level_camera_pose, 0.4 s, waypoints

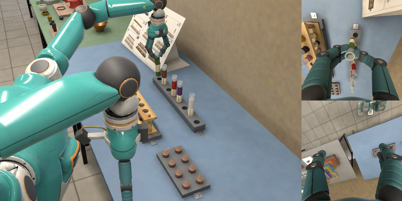R -56 512 447, 0 100 0, -11 0 99, 126, tips 0 -75 146, 12 74 147, -12 74 147. L 21 686 1302, 0 100 0, 92 0 39, 12, tips 0 14 144, 12 -14 146, -12 -15 146. Base. Camera 856, -1 58 81, 100 1 0
R486628362500600500489500599126t500500500i500500500m500500500 L505671576500600500592500539012t500500500i500500500m500500500 B500500500

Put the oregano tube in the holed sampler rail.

L486650546499600500592501539000t500489495i500509497m500509496
